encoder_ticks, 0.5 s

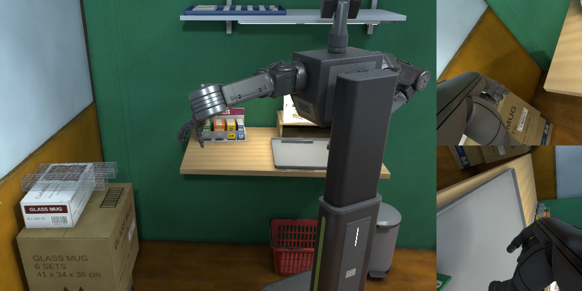R joints 41 76 -123 139 -50 -55 53, 240 -221 72, 51 -26 -82, 46 89 1, 28, tips 13 11 104, 13 67 105, 5 36 62, -9 34 55, -18 33 50. L joints 94 109 -121 134 33 -54 71, 342 429 181, 0 0 -100, -90 -43 0, 81, tips 13 10 103, 18 -89 104, 3 -90 105, -11 -90 102, -24 -88 86. Torso joints 838. Base. Camera -1027 942 802, 83 -38 -40, -42 -91 0
2511,2916,644,3627,1474,1425,2651,28,13,11,104,13,67,105,5,36,62,-9,34,55,-18,33,50,3121,3288,671,3575,2421,1429,2860,81,13,10,103,18,-89,104,3,-90,105,-11,-90,102,-24,-88,86,838,0,0,2048

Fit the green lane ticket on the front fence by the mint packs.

2432,2992,610,3577,1293,1469,2797,28,13,11,104,13,68,105,5,36,62,-9,34,55,-17,33,50,3121,3288,671,3576,2420,1428,2860,81,13,10,103,18,-89,104,3,-90,105,-11,-90,102,-24,-88,86,838,0,0,2048
